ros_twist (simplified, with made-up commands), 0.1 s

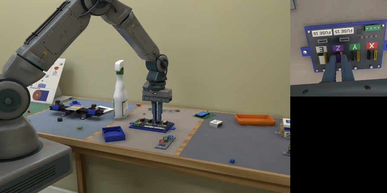R 568 -187 34, 0 0 -100, -18 98 0, 9. Base. Camera -357 -737 382, 81 53 -23, 55 -84 -1

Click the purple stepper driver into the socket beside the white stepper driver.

twist: {linear: {x: 0.000, y: 0.000, z: 0.061}, angular: {x: 0.00, y: 0.00, z: 0.00}}
gripper: {position: 0.009}
cmd_vel: {linear: {x: 0.000, y: 0.000}, angular: {z: 0.00}}
